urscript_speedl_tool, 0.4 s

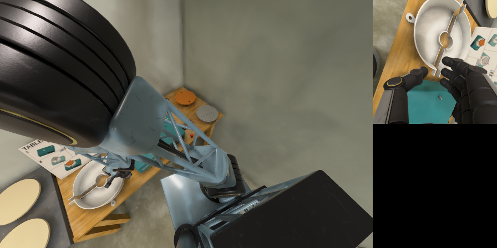R -399 752 206, -51 86 9, -78 -50 38, 30, tips 0 -28 176, 30 25 178, 0 25 178, -30 25 178. Camera 1626, 0 81 59, 100 0 0

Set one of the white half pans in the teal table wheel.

speedl(in_tool([0.088, -0.059, 0.062, 0.02, -0.05, -0.22]), a=5)
rq_move(205)
set_thumb([0.000, 0.000, 0.000])
set_index([0.000, 0.000, 0.000])
set_middle([0.000, 0.000, 0.000])
set_ring([0.000, 0.000, 0.000])
